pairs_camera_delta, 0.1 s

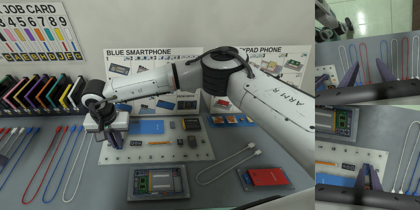R -155 151 544, 0 69 73, -100 3 -3, 12. L -437 146 359, 0 69 72, -100 5 -4, 60. Base. Camera 526, 0 -69 -73

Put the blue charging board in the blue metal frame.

R: position x=+0 y=+2 z=+2 rotation rx=+0.1 ry=+0.0 rz=+0.0 | L: position x=+0 y=+0 z=+0
